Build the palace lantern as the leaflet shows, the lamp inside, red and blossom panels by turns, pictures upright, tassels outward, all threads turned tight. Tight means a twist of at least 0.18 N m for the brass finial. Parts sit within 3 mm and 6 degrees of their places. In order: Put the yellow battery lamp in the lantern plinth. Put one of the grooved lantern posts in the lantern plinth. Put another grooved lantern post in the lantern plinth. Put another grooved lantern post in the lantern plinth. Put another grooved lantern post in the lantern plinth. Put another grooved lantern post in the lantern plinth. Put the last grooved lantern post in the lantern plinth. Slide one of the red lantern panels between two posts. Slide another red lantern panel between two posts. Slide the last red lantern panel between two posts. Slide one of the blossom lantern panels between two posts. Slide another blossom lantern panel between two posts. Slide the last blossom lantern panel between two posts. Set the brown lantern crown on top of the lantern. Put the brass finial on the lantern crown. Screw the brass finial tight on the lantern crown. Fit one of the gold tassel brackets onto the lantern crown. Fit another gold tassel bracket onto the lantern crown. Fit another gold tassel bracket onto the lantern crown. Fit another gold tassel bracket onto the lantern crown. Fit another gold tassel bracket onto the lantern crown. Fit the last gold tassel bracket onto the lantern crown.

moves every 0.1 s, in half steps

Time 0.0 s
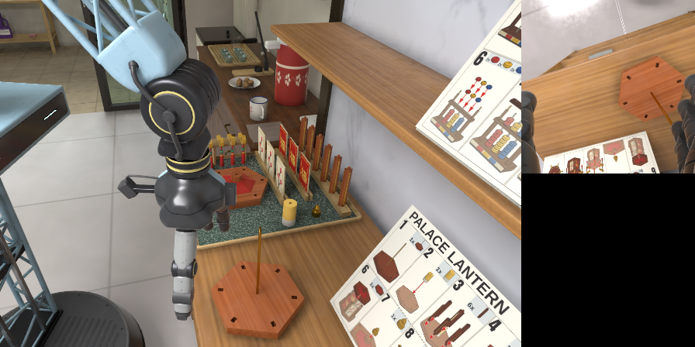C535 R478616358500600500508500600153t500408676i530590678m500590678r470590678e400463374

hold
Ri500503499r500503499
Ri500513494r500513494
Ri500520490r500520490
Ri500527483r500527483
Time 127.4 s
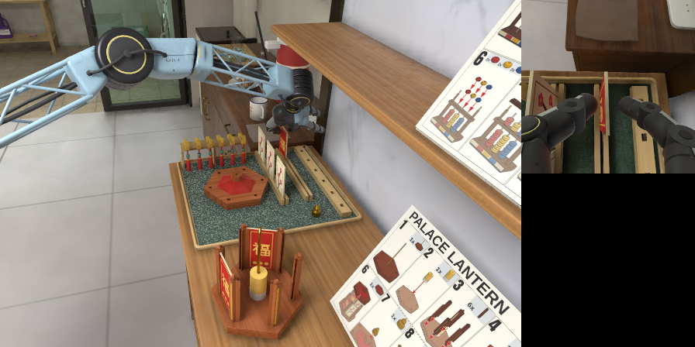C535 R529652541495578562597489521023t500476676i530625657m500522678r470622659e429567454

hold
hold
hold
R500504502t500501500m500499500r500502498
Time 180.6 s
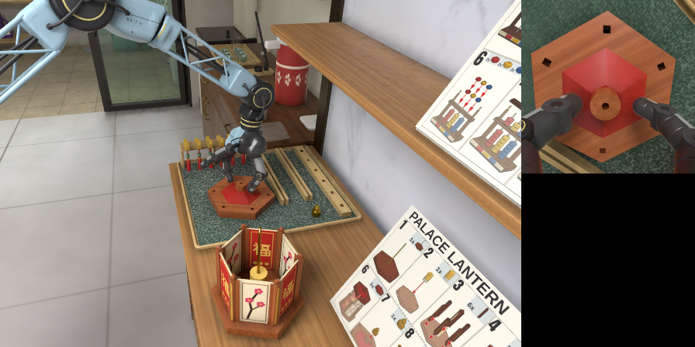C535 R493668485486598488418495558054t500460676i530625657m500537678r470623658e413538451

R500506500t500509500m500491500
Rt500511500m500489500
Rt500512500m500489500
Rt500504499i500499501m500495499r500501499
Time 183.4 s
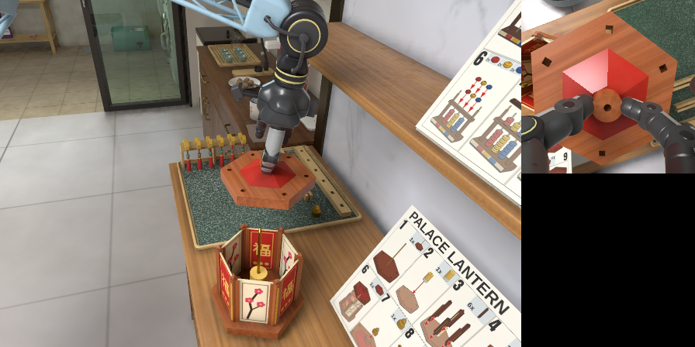C535 R509607422484598507512495599025t500474675i530595676m500522677r470595676e408508418

hold
R500496502498500500500
R500496500
hold
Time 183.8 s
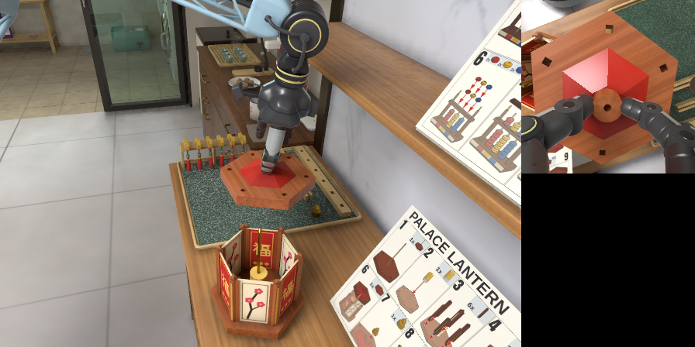C535 R509607422484598507512495599025t500474675i530595676m500522677r470595676e409509418

R497496496
R496496480
R494496458
R492498436502498500500
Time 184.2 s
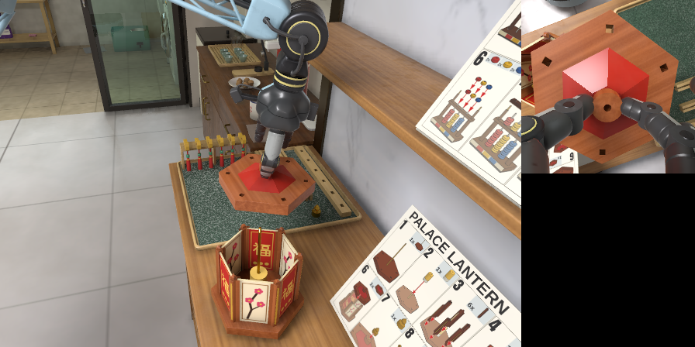C535 R509607416484598507512495599025t500474675i530595676m500522677r470595676e408508417

R491498426
R490498423
R490498423
R490500423500498500500
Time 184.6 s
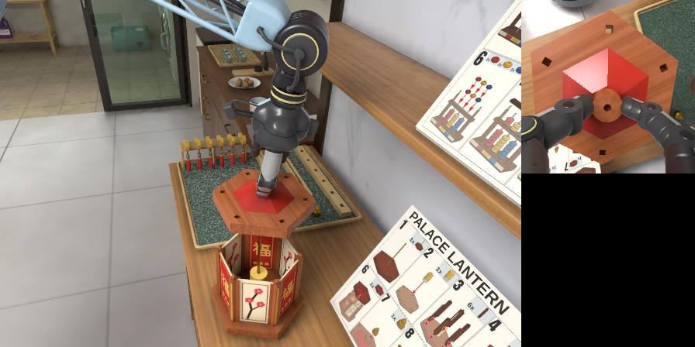C535 R507607400484598507511494599025t500474675i530595676m500522677r470595676e408505410

R491500426e502492477
R492504445e502496487
R494512467500500500500e505500493
R497514484
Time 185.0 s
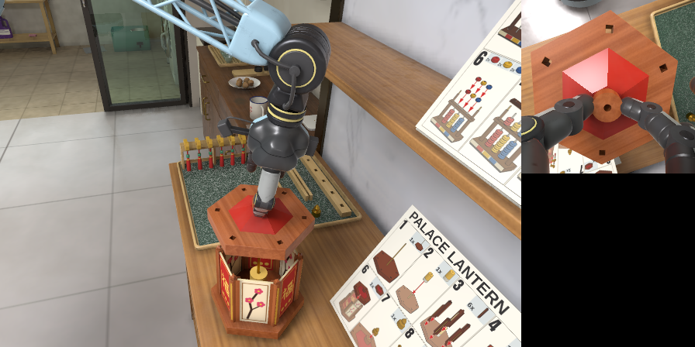C535 R505610390484598508510494599025t500474675i530595676m500522677r470595676e409504406

R501510494
R500508500
R500508502
R498508500
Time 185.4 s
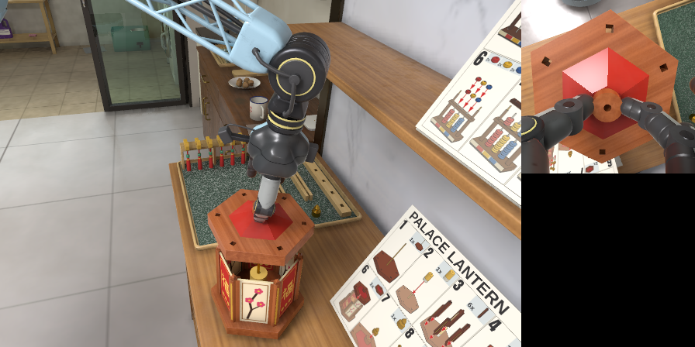C535 R506613390484598508510494599025t500474675i530595676m500522677r470595676e410505406

R500508500
R502506500
hold
R498498500
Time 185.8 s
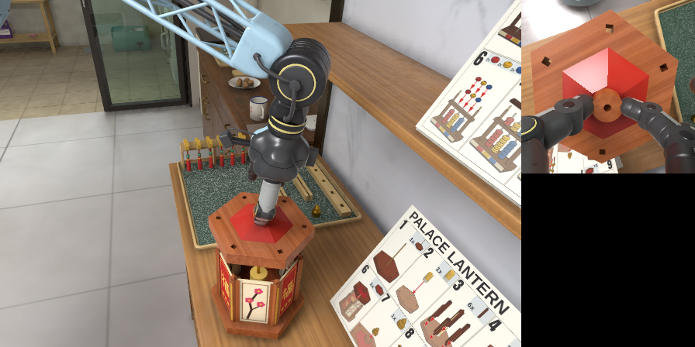C535 R506614390484598508510494599025t500474675i530595676m500522677r470595676e411505407

R494498501
R496498499
R501496496
R504496499
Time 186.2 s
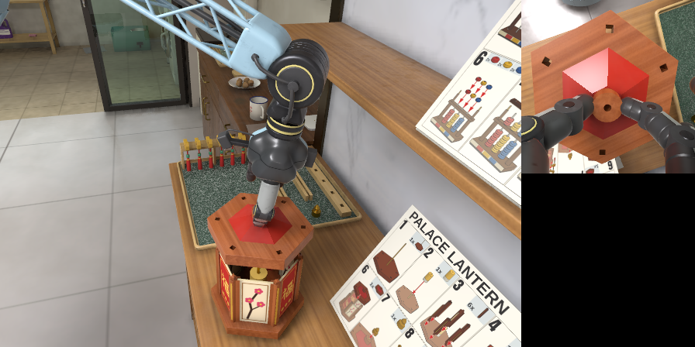C535 R505615389484598508510494599025t500474675i530595676m500522677r470595676e411505406

R501498506
R496498503
R495498497
R499498496
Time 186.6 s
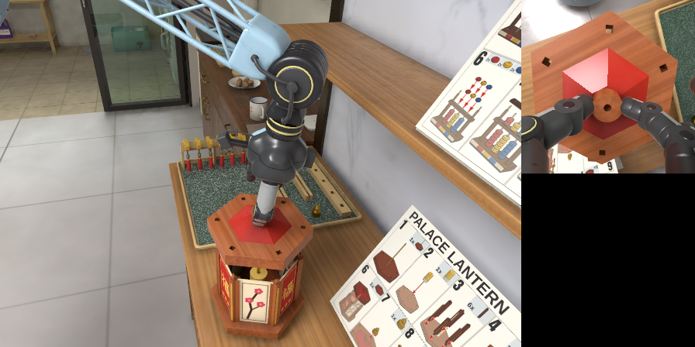C535 R505615390484598508510494599025t500474675i530595676m500522677r470595676e411505407

R502500500
hold
Rt500523491
R500496500
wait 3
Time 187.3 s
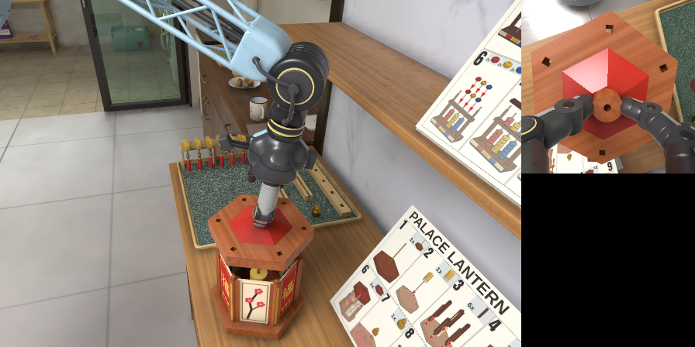C535 R506616390484598508510494599025t500474675i530595676m500522677r470595676e411506407

R498508500
R498520500
R500528500
R500528500
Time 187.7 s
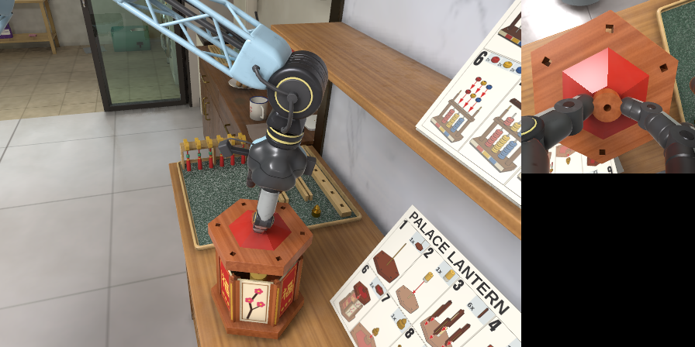C535 R505620390484598508510494599025t500474675i530595676m500522677r470595676e412507407

R500526500
R500520498
R502510498
R502502500
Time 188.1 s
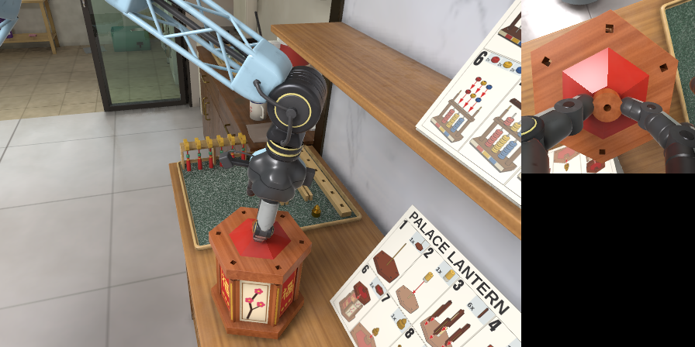C535 R506625390484598508510494599025t500474675i530595676m500522677r470595676e414508407

R498498502
R496498503
R498498498
R501498496e501504504
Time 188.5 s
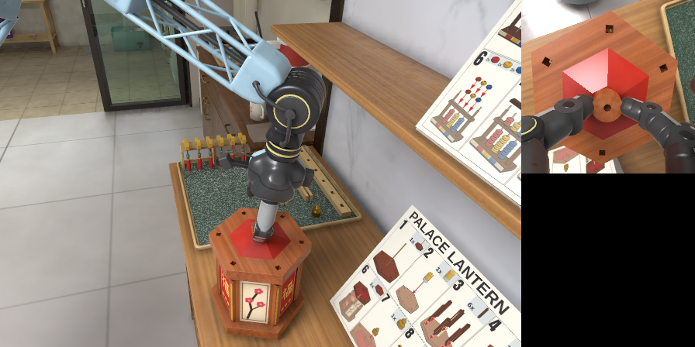C535 R505625390484598508510494599025t500474675i530595676m500522677r470595676e414508407

R502498500e501504506
R501498504
R498500502
R498506500
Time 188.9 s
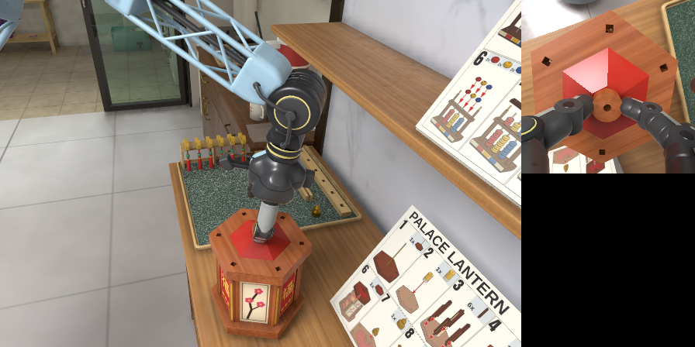C535 R506626390484598508510494599025t500474675i530595676m500522677r470595676e414509408

R500508498
R500508498
R500508498
R500510500
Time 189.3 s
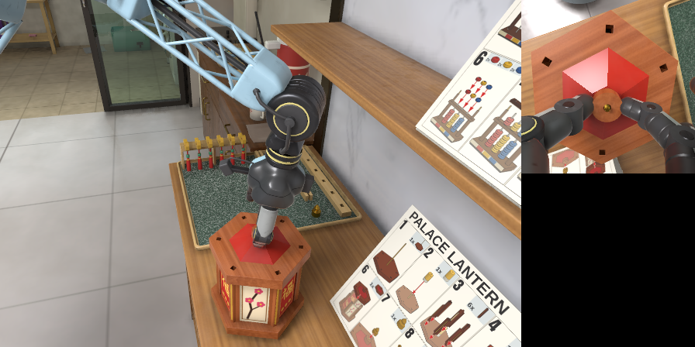C535 R506629390484598508510494599025t500474675i530595676m500522677r470595676e415510408

hold
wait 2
R498502500t500512496m500482493
R498500500t500500501m500499500
Rt500499500m500501500
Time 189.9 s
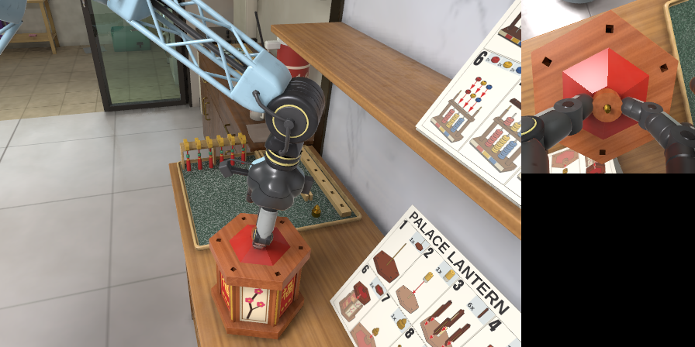C535 R506629390484598508510494599028t500472676i530595676m500523677r470595676e416510408

R500500500
Rt500500499
R500498500t500499500m500500499
R500496500t500495500i500502499m500504500r500502499
R500490500t500492500i500514492m500509501r500515492
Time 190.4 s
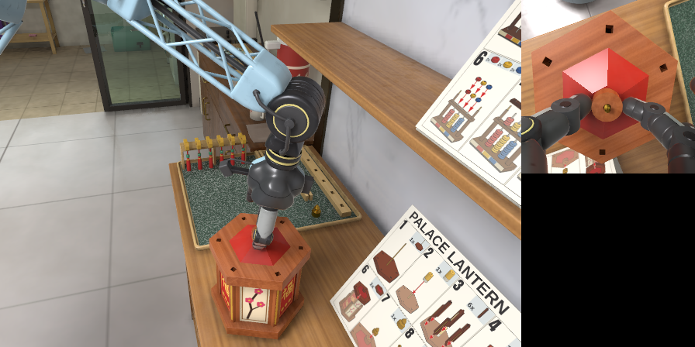C535 R506629390484598508510494599034t500469676i530596675m500526677r470596675e416510408

R500474500i500517491m500509501r500517491
R501456504500496500500t500497500i500521487m500505501r500516490
R507444517500484498500i500516489r500515489
R514444534501468496500i500511491r500513490
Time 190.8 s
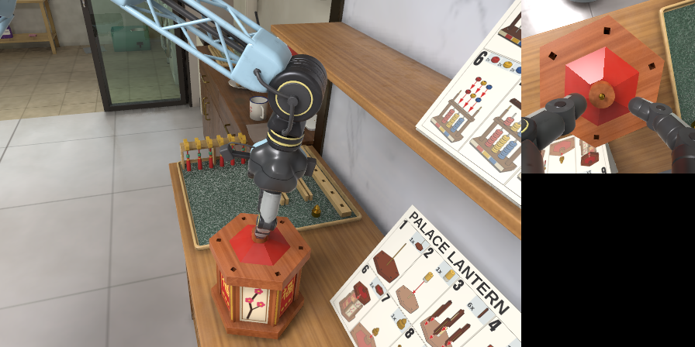C535 R507620392485599506502494600046t500464676i530620661m500533678r470618662e413507407

R523450557501450494500i500506495e488494512
R529458572502436491500e491498516
R535482581503436485500e490498514
R537506579508444478500i500501499r500501499e489496506
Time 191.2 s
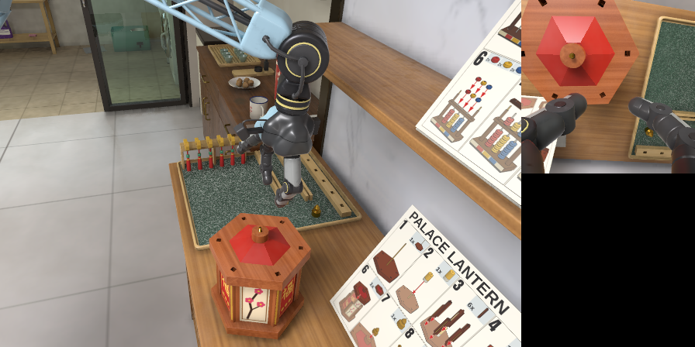C535 R513613407491600503459494591046t500464675i530624657m500533678r470624658e410506409

R538540574513458473500
R538572572515472473500
R537598570514484477500
R536608573511488482500
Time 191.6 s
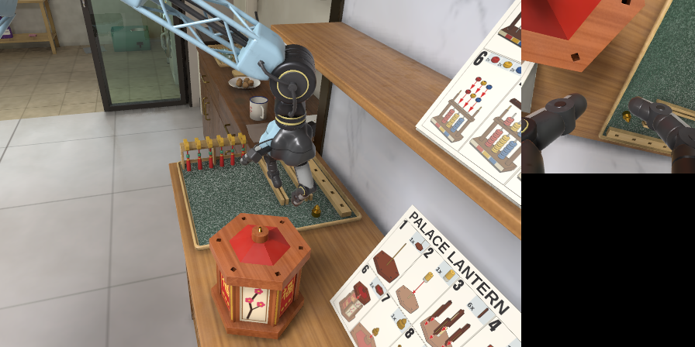C535 R521629422506599512441494581046t500464675i530625657m500533678r470624657e412508411

R534612575510490488500e545548526
R534614575507492493500e551560533
R534614573505492493500e553568535
R534612575503492495500
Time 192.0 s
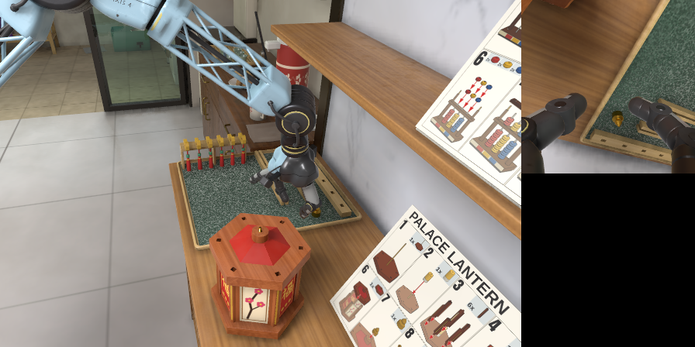C535 R529652438509598516435494576046t500464675i530625657m500533678r470624657e423521418

R539608580500490498500
R546598583496488503500
R547570579493486507500
R547538571492486510500
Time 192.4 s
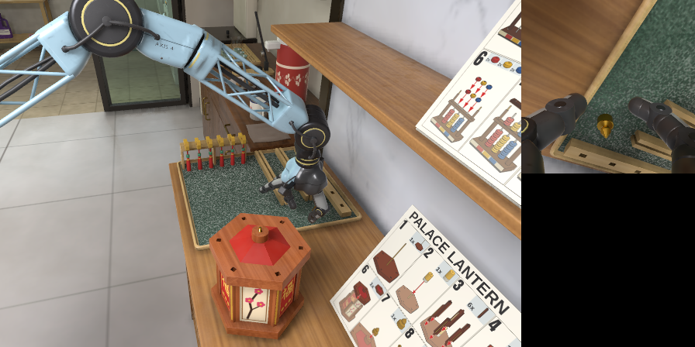C535 R538669455503599512428494570046t500464675i530625657m500533678r470624657e435541426

R543510557490486510500e535594534
R536492542490488510500
R530478533488488510500
R529472527487488508500
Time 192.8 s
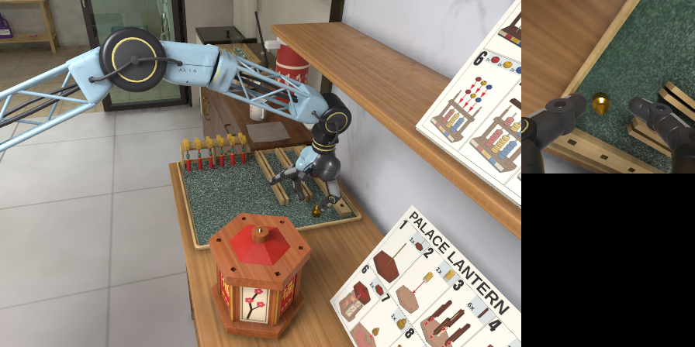C535 R545666463495600503423494563046t500464675i530625657m500533678r470624657e442560431

R527474528489488508500
R527476526493490505500
R521492514500492500500
R512514508509496494500
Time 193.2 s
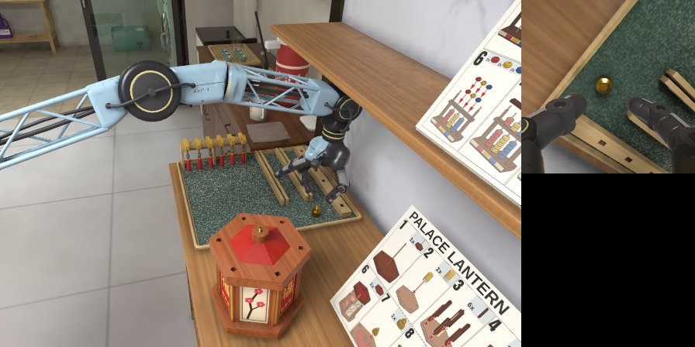C535 R550663468493600500418494557046t500464675i530625657m500533678r470624657e447575431

R503518504511498494500
hold
hold
hold
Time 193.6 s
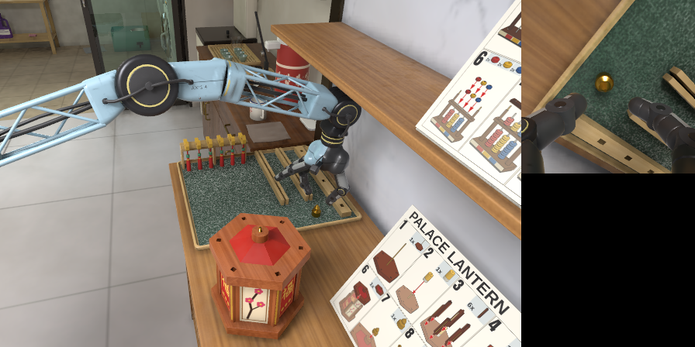C535 R550665468495600504418494557046t500464675i530625657m500533678r470624657e446571431

R497518496m500499500
R495538495500500498500t500503500m500496500
R495548497t500504500m500495500
R498542498t500504500m500495500
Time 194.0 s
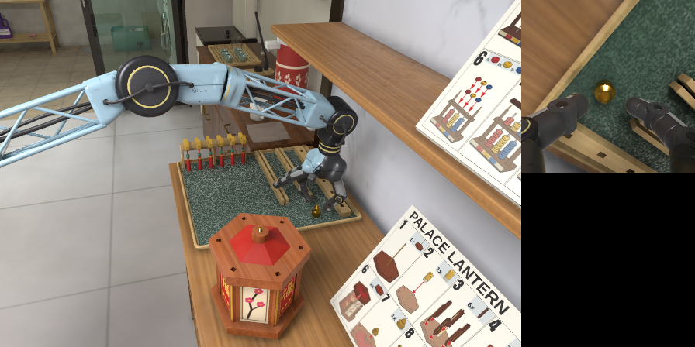C535 R549672468495600504418494557039t500467675i530625657m500529678r470624657e446572431

R500526498t500504500
R500510498t500500501m500499500
Rt500505499i500497503m500491498r500498502
Rt500501500i500500501m500499500r500501500
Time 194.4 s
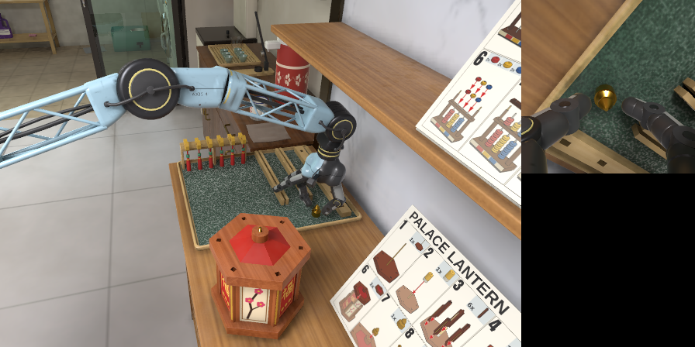C535 R549675467496600504418494557030t500470675i530624658m500524677r470624658e446573431

R500502500t500504500m500499500
R500504500t500504501m500498501
R500506500
Rt500505500i500501499m500496500
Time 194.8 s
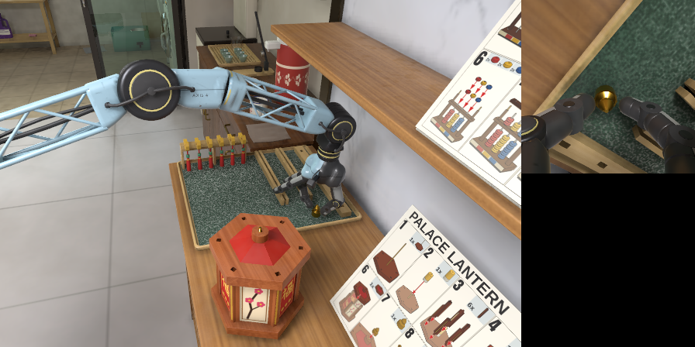C535 R549676467495600503418494557025t500474676i530624658m500522678r470624658e446574431

Rt500506500m500495500r500501499
Rt500506500m500495500
Rt500505500m500495500
Rt500505500m500495500
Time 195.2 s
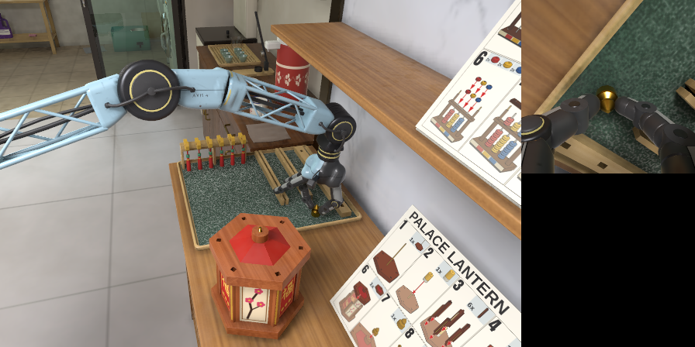C535 R549676467496600504418494557015t500479676i530623658m500517678r470623658e446574431

R498498500t500505498i500501499m500493497r500501499
R498482500t500515494i500498501m500478490r500498501
R498466500t500524488i500495504m500465480r500495504
R491456494502504498500t500525487i500492506m500463479r500492506
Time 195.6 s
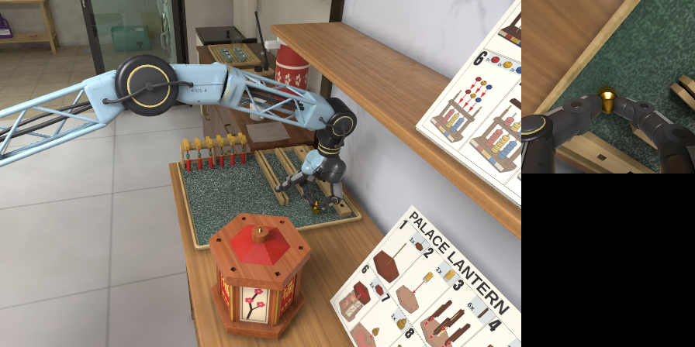C535 R549671467496600504418494557010t500482675i530616664m500515677r470616664e446572431

R481462485504508497500t500526487i500494505m500461478r500494505e474432503
R467466478507510495500i500496503m500460477r500496503e464408503
R458472469509514494500i500498501r500498501e458398495
R453474464509516492500e454398492
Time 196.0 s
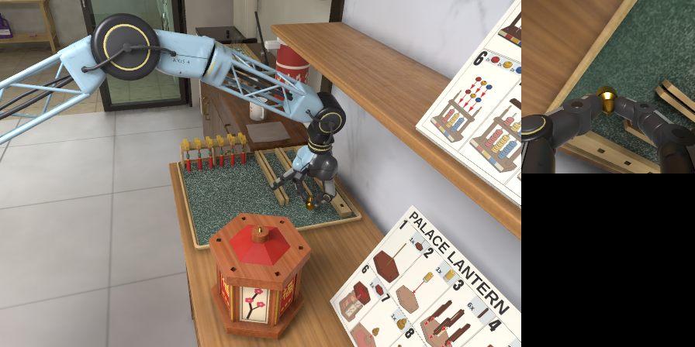C535 R543666463500600508422494563010t500483675i530609669m500515677r470609669e439554431

R445466457509516492500i500498501r500498501e446396492
R438458450509516492500i500495503r500495503e438392485
R434444441509518492500e432392482
R435430435507514493500i500495503r500495503e428396475
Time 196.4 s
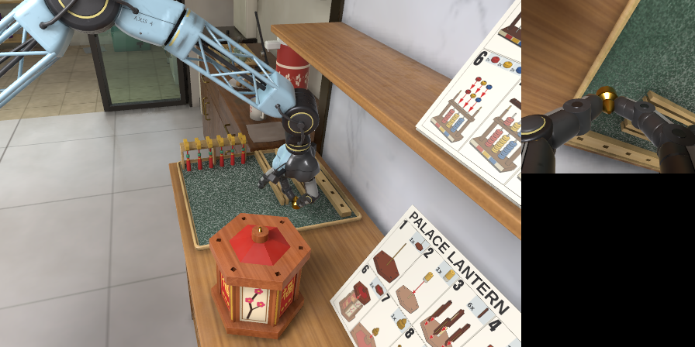C535 R530656451509598516431494572010t500483675i530604672m500515677r470604672e427531428

R438416428504510497500e433400457
R443408421498506502500e442412448
R454408415495502505500e448428451
R459412412493496507500e455442453
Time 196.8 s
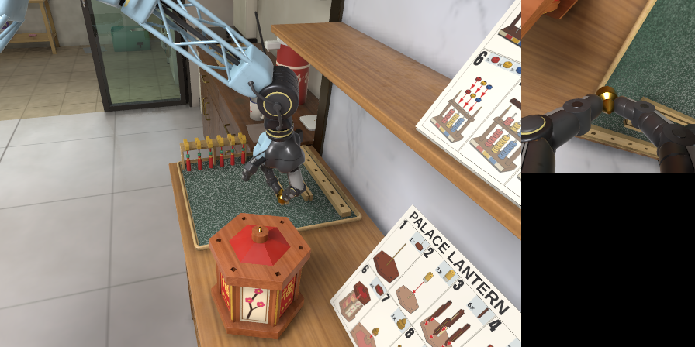C535 R518637435510598515434495575010t500483675i530602673m500515677r470602673e413512418

R464416405494492509500e461452454
R469422398494490509500e469460455
R473426395492488510500e476466456
R474432393492486510500e480472459
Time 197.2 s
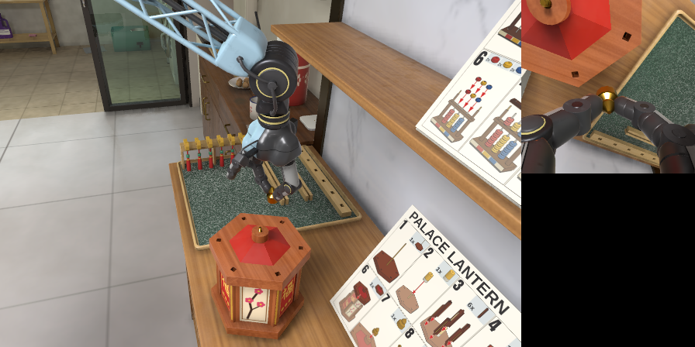C535 R511621414504599512428495570010t500483675i530602673m500515677r470602673e405502408

R479440398492486510500
R484456411490488510500
R489474431490492510500
R496500456491496508500
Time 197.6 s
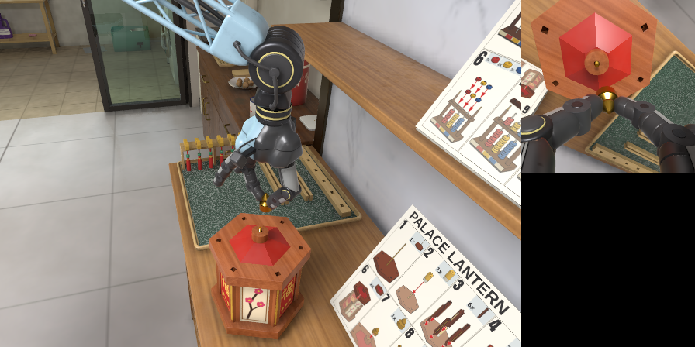C535 R507614397498600506424494565010t500483675i530602673m500515677r470602673e403499401

R502514475493498505500
R502514489
hold
R500498498
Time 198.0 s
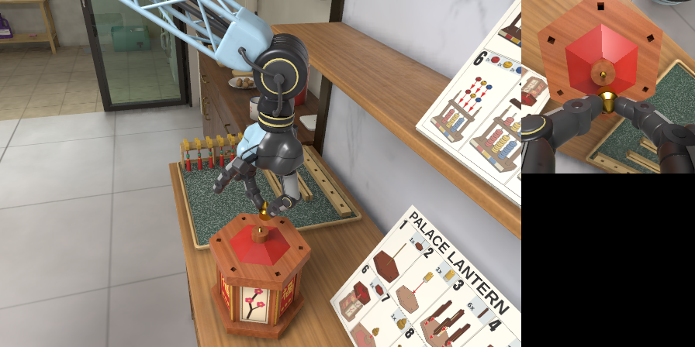C535 R508616394496600504424495564010t500483675i530602673m500515677r470602673e405500402

hold
R499500496
R491502485501500504500
R487506476503500506500
R487510476
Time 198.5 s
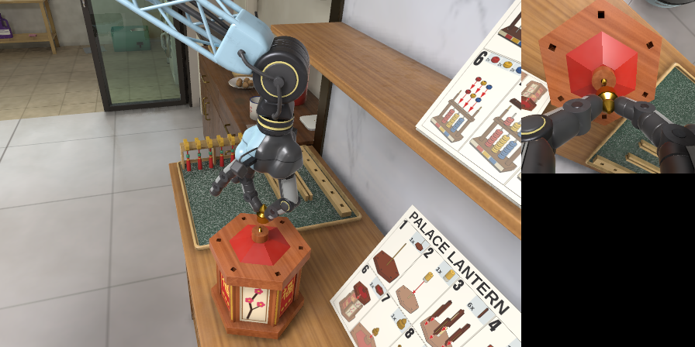C535 R506616391494600504424493564010t500483675i530602673m500515677r470602673e406500400

R491514483502500502500
R495512493
R499512496
R500508500
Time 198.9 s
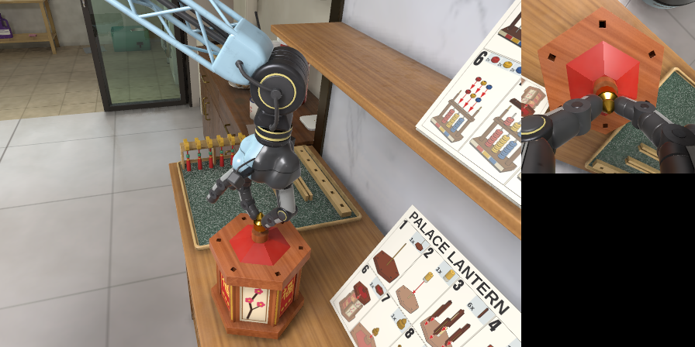C535 R505619389493600505424491564010t500483675i530602673m500515677r470602673e406500399

R498508500
R500508500
R500506500
hold
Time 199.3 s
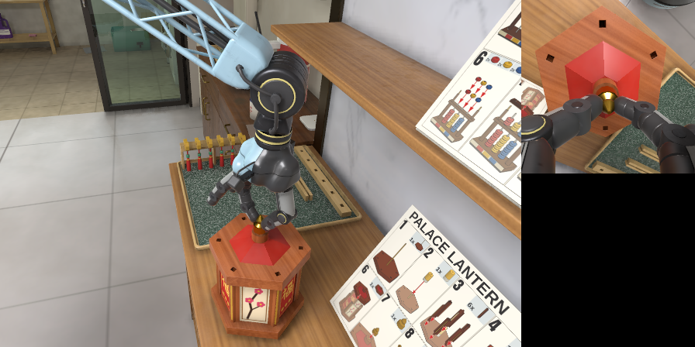C535 R505621389493600505424491564010t500483675i530602673m500515677r470602673e407501399

hold
R498502498500540500500e499502514
R498502498500580500500
R498502498498598500500i500499500m500460476r500499500
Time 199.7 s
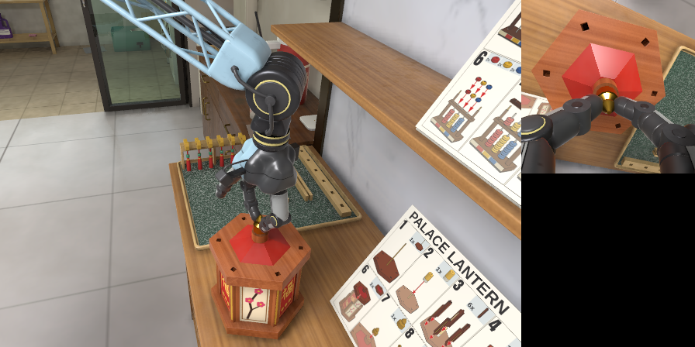C535 R505621389496600508451491587009t500483675i530602673m500515677r470602673e406501402

R498502498498600500500
R496502499500598500500i500498501r500498501e486502533
R496502499500598500500t500525488i500496502r500496502
R496502499498596500500
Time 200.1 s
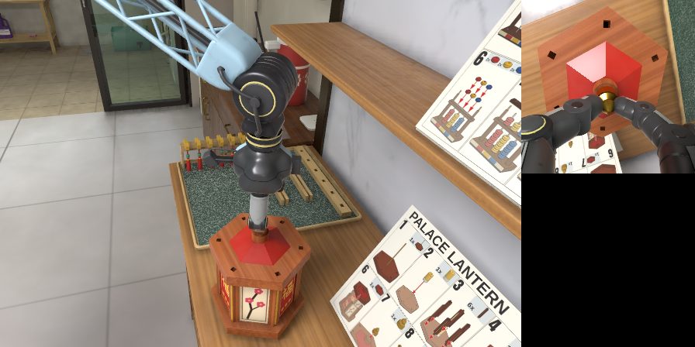C535 R505621389501600509520491598010t500483675i530599675m500515677r470599675e403501408

R496502499498596500500e487506541
R496502499500596500500
R496502501500594500500
R496502501498594500500e490516555
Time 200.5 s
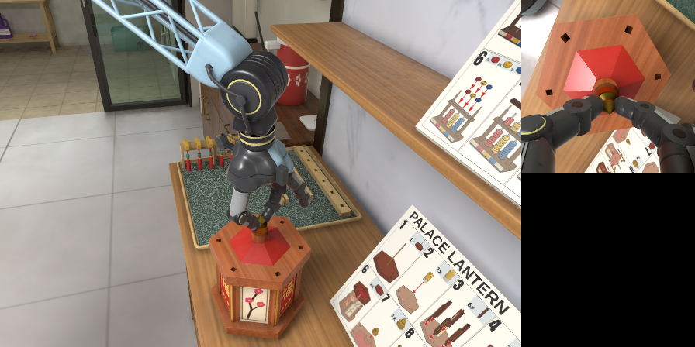C535 R505621390507600506577490563009t500483675i530597675m500515677r470598675e400502415

R496502501498592502500
R496502501498592502500e495526562
R496502501498592500500
R496504503498592500500e498536565
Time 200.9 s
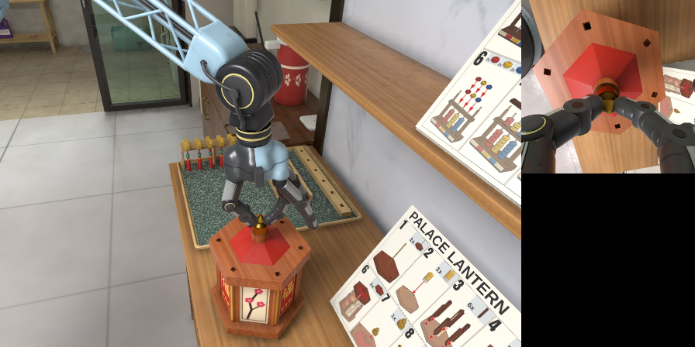C535 R505621390509600501600491502009t500483675i530597676m500516677r470598675e399507427

R496504501498592502500
R496504503498592502500e506548566
R498504502498592502500
R498504500500592502500e513556561
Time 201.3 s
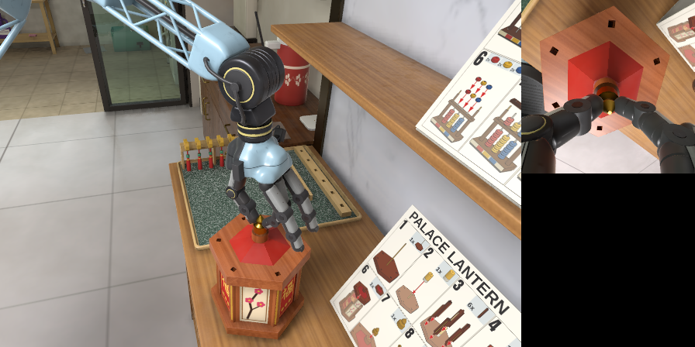C535 R505621390508600495579491440009t500483675i530597676m500516677r470597675e400515440

R498504500500592502500
R498504500498590502500
R498504500498590502500e522562545
R500504500500592502500
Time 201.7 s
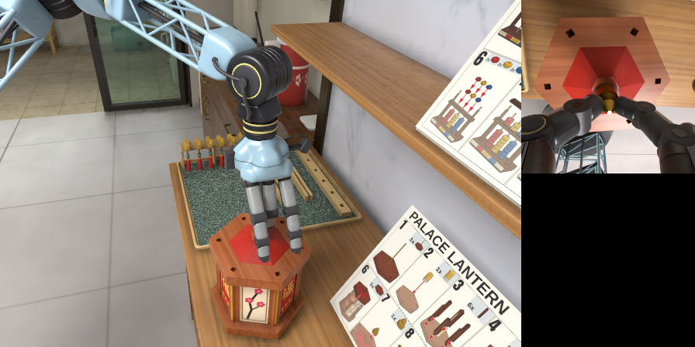C535 R505621390503600491526491404009t500483675i530597676m500516677r470597675e403527451

R500504500500592500500e527560534
R500504500500592500500
R500504500500592502500e530556521
R500504498502592502500t500523489i500498500m500459475r500498500
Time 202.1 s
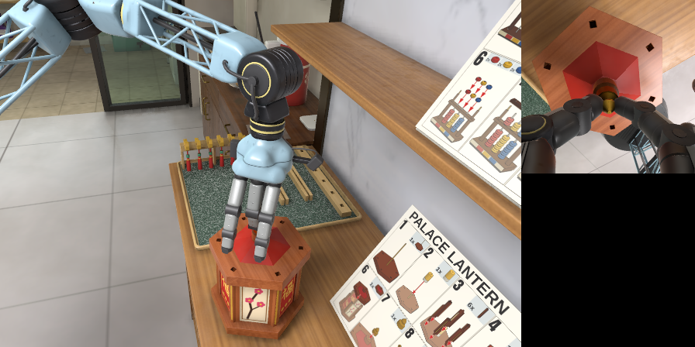C535 R505621390497600491461491408009t500483675i530597676m500515677r470597676e408539456

R502504498500592500500e528550511
R500504498500592500500t500524489i500498501r500498501
R500502498500592502500e527544505
R502504498500592502500
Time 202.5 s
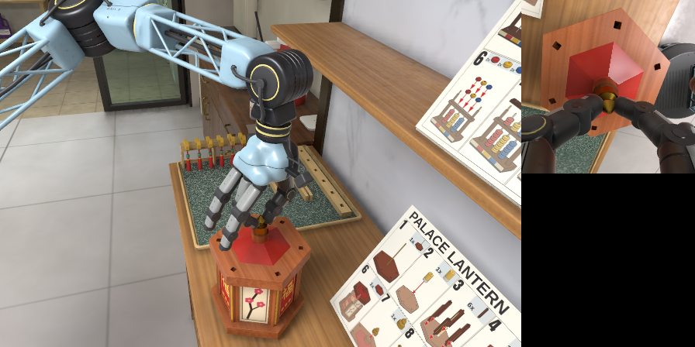C535 R505621390492600495413491452009t500483675i530595676m500515677r470595676e414548458

R502504498500592500500e525538502
R499502496500592500500
R499504496500592500500e518532501
R499504496500590500500
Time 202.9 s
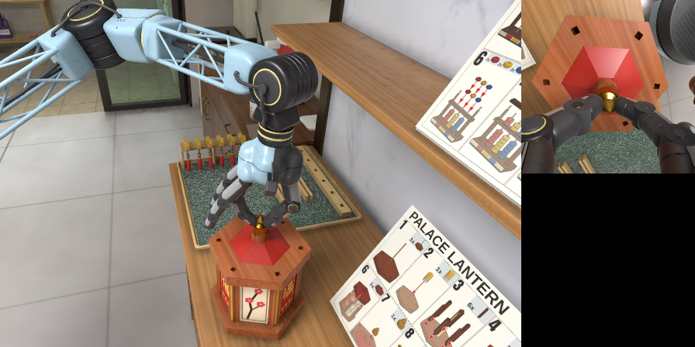C535 R505621390491600501402491516009t500483675i530595677m500515677r470595677e418554458

R499502496500580500500e514528501
R499504496500548500500
hold
hold
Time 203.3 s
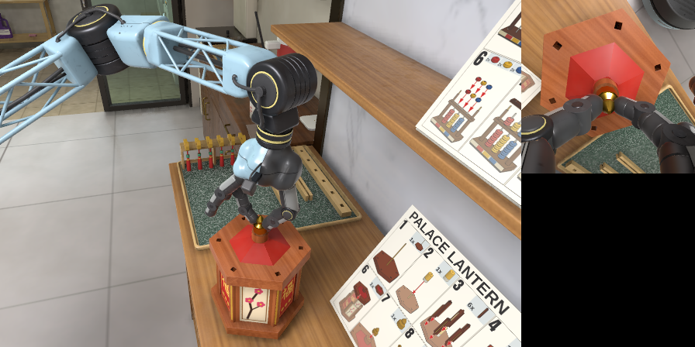C535 R505621390492600503410492544009t500483675i530595677m500515677r470595677e419558459

R500502498500506500500t500522490m500462478
R500504498500510500500t500510496m500482492
Rt500499500m500499500
Rm500501500
